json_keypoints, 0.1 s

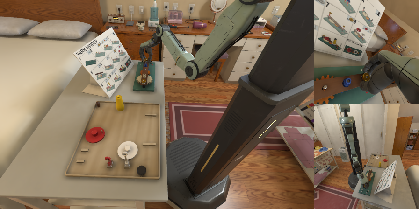R 671 109 79, 0 -1 -100, 93 38 0, 33, tips 20 30 149, 31 82 150, 8 82 150, -13 49 80. Base. Camera -282 526 630, 62 -35 -70, -45 -89 5
{"arm": {"points": [669.9, 110.0, 198.6, 645.7, 98.7, 78.5, 695.3, 118.9, 78.6], "thumb": [19.8, 29.8, 148.9], "index": [30.7, 82.3, 150.4], "middle": [7.8, 82.5, 150.2], "ring": [-13.3, 48.6, 79.7]}, "base": [0.0, 0.0, 0.000]}

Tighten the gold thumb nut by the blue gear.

{"arm": {"points": [670.8, 108.4, 198.9, 650.3, 91.9, 78.8, 692.1, 124.7, 79.0], "thumb": [20.5, 29.9, 148.0], "index": [30.6, 81.8, 149.9], "middle": [7.7, 82.6, 150.2], "ring": [-13.3, 48.6, 79.8]}, "base": [0.1, 0.0, 0.000]}
